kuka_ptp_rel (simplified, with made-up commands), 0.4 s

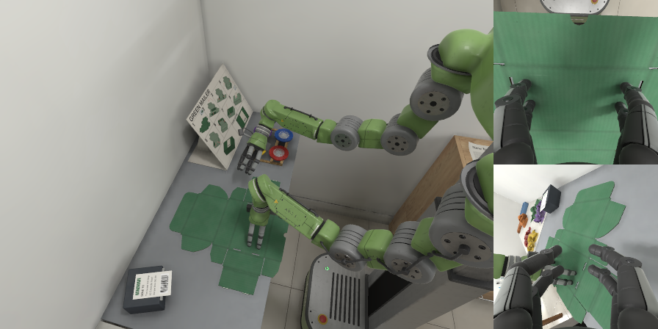R joints 20 10 42 37 93 -112 92, 600 -159 125, 24 80 -55, 37 -60 -71, 40, tips 18 -28 146, 18 28 147, -18 28 147, -18 -28 147. L joints -24 11 17 71 41 -121 -25, 499 17 14, 2 0 -100, 0 100 0, 126, tips 17 75 146, 18 -76 146, -18 -75 146, -18 75 146. Torso joints 764. Base. Camera 401 540 1016, 17 -62 -77, -97 -25 -1

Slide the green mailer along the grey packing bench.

R: PTP_REL {A1 -1.47, A2 3.41, A3 -4.34, A4 -3.10, A5 -1.21, A6 5.39, A7 -0.92}
R: GRIP(40.0)
L: PTP_REL {A1 -3.08, A2 -11.33, A3 4.70, A4 9.48, A5 2.66, A6 -4.48, A7 5.76}
L: GRIP(119.9)
L: SET_thumb({thumb_x 1.5, thumb_y -1.1, thumb_z 0.4})
L: SET_index({index_x 0.0, index_y 1.8, index_z 0.8})
